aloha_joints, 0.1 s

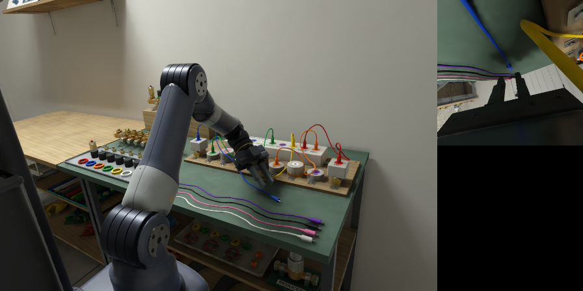R joints -7 48 75 -42 92 -45, 498 -97 910, -34 -72 -61, 90 -44 1, 24. Torso joints 431. Base. Camera -235 -432 1362, 77 53 -37, 54 -84 -8
[-0.122, 0.836, 1.305, -0.737, 1.603, -0.779, 0.22, 0.431, 0.000, 0.000, 0.000]

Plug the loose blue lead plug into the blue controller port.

[-0.124, 0.838, 1.309, -0.739, 1.596, -0.780, 0.22, 0.431, 0.000, 0.000, 0.000]
